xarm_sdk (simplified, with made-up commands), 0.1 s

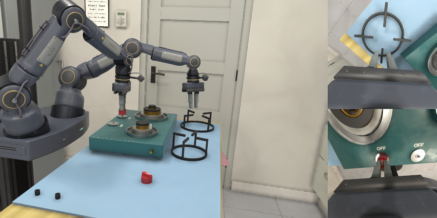R 353 126 978, -1 0 -100, 4 -100 0, 9. L 665 336 971, 9 -11 -99, -74 -67 0, 23. Base. Camera 763 -989 1274, -18 95 -24, 98 20 5
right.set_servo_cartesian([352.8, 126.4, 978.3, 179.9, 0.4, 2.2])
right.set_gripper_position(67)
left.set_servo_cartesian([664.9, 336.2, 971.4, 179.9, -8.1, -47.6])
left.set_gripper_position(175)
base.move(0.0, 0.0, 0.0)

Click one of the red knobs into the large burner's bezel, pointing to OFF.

right.set_servo_cartesian([352.8, 126.3, 972.5, 179.8, 0.4, 2.2])
right.set_gripper_position(0)
left.set_servo_cartesian([664.9, 336.2, 971.5, 179.9, -8.1, -47.6])
